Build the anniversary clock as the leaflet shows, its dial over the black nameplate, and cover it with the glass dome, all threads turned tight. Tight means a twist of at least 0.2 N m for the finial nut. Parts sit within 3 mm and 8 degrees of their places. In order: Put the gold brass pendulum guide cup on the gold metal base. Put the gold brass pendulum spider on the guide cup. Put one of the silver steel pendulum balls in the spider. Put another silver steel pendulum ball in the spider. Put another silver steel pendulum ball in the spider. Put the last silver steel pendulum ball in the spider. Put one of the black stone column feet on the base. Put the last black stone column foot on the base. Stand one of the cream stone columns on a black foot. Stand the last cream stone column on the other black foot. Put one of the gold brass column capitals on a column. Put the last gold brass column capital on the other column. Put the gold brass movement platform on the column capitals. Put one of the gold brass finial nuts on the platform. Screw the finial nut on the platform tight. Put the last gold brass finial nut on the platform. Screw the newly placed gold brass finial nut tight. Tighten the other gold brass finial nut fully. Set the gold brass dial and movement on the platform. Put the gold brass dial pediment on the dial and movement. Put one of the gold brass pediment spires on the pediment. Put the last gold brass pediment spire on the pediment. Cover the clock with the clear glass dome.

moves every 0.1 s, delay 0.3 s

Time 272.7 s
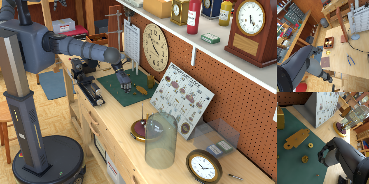C533 R481769666500600500562500422009t515530624i515564626m507545563r490541557l478541551e463681617 L355668798500600500452500412096t515512623i521394624m504394625r487393622l472396602e270655778

R502487493
R504490488500501500500
R508490479500502500500
R512486468500502500500e481500468
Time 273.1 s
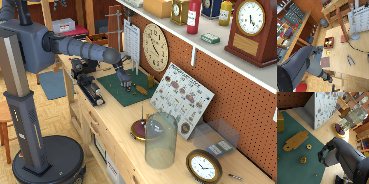C533 R482764665500600500562500422009t515530624i515564626m507545563r490543556l478542551e462680614 L355668798500600500452500412096t515512623i521394624m504394625r487393622l472396602e270655778

R515483460500503500500e475503461 Le501502501
R516482456500503499500
R517482456500503499500
R517482455499503500500
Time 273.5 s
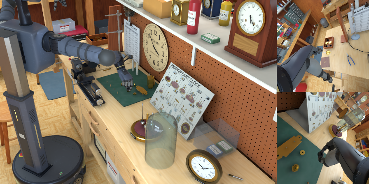C533 R485759656500600500561500420009t515530624i515564626m507545563r490543556l478541551e457679603 L355668798500600500452500412096t515512623i521394624m504394625r487393622l472396602e270656778

R517481455499504500500
R517481455499504499500
R517482454500503499500
R517482454500503500500e477501483
